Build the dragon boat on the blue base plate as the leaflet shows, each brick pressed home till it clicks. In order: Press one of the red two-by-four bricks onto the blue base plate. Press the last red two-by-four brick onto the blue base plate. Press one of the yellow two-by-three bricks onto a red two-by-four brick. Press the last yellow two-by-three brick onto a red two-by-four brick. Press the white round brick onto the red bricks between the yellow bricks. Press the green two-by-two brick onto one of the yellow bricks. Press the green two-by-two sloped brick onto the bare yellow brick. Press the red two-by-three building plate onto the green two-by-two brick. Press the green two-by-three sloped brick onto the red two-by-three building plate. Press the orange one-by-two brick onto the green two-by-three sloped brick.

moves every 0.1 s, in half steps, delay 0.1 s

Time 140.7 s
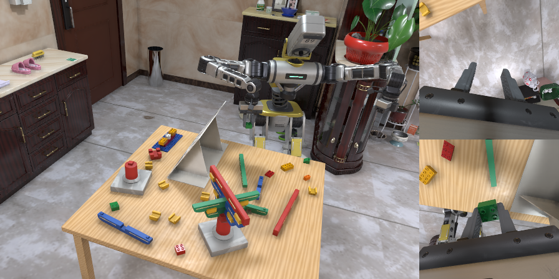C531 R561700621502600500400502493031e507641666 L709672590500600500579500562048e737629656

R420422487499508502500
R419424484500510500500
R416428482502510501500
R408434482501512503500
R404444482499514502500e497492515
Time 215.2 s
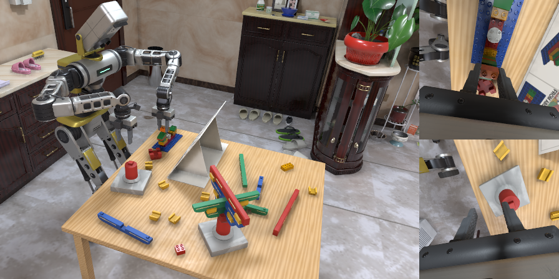C531 R419703571500600500593500463048e354651540 L454725638500600500593500463031e461650707

hold
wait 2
L500504500
L497508501
L497508501
L498504499
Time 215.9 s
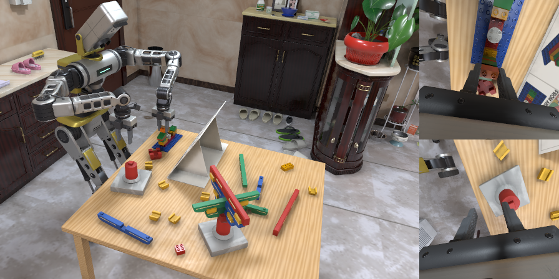C531 R419703571500600500593500463048e354651540 L454726638500600500593500463031e461651707

L503502499
L503500502
L501500503
hold
L498502499
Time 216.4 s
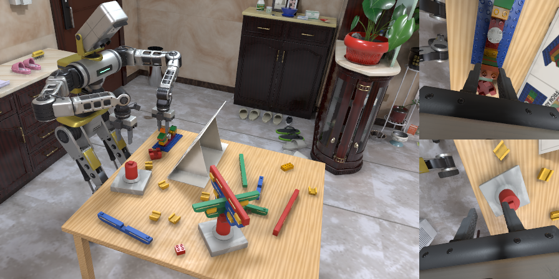C531 R419703571500600500593500463048e354651540 L454727638500600500593500463031e461651707

hold
L500508500503500499500
L501516503506500499500
L501520503506500499500
L502520504504500498500
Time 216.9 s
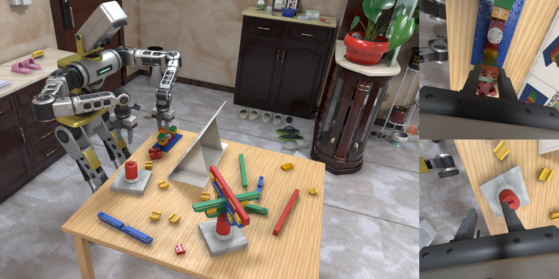C531 R419703571500600500593500463048e354651540 L454728638501600501593500463031e461651706

hold
hold
L501510503499500502500
L500502500496500502500
L500500500496500502500
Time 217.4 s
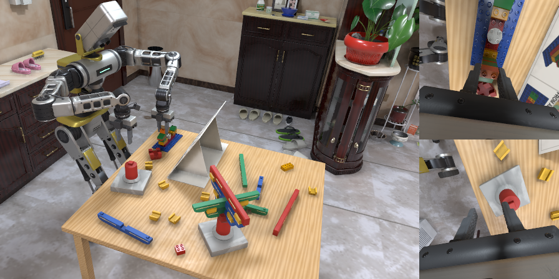C531 R418704571500600500593500463048e354651540 L454728638501600502593500463031e461651706

hold
hold
hold
L500500500500500500517
hold
hold
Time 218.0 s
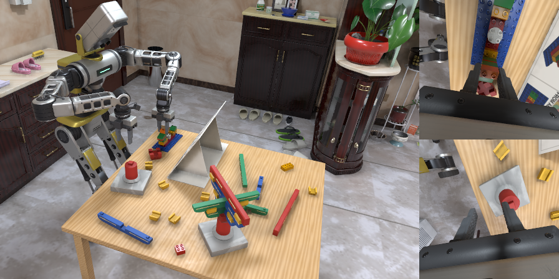C531 R419703571500600500593500463048e354651540 L454728638500600500593500463033e461652707

hold
L500488500
L500468500
L503446514500500500520e499464519
L512430539
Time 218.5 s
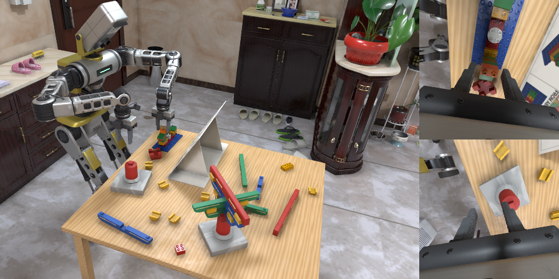C531 R419703571500600500593500463048e354651540 L454725638500600500593500463048e461650707

L518422563500500500516
L521424574
L519438568
L516456552
L511474531
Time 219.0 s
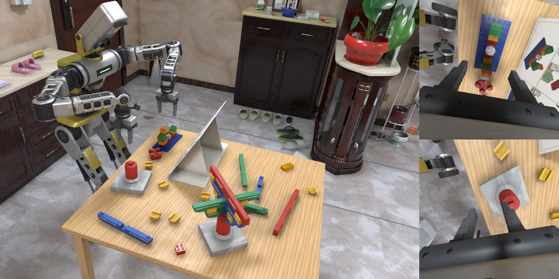C531 R419703571500600500593500463048e354651540 L458706653500600500593499463078e460641725

L504488512
L501498503502500501505
hold
hold
L500500500500500500497
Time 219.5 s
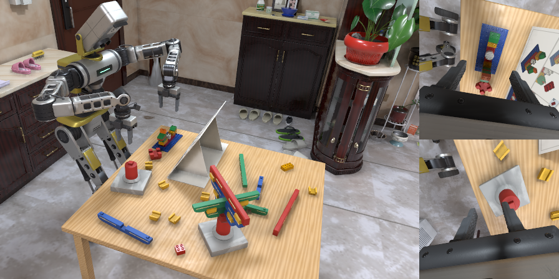C531 R419703571500600500593500463048e354651540 L459703657500600500593500463083e459639729

hold
hold
hold
hold
hold
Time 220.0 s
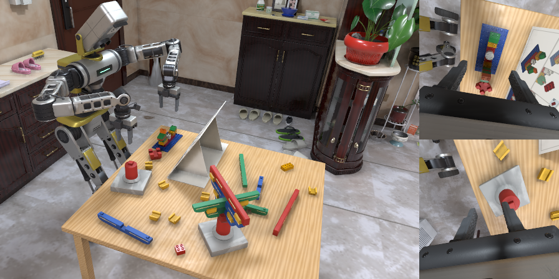C531 R419703571500600500593500463048e354651540 L459703657500600500593500463080e459639729

hold
hold
hold
hold
hold
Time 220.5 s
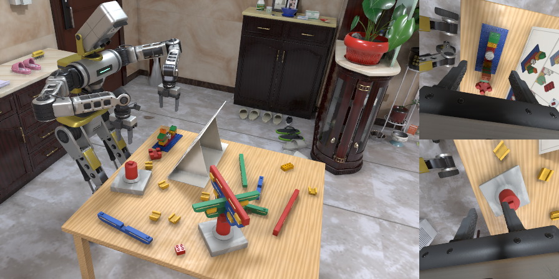C531 R419703571500600500593500463048e354651540 L459703657500600500593500463080e459639729

done
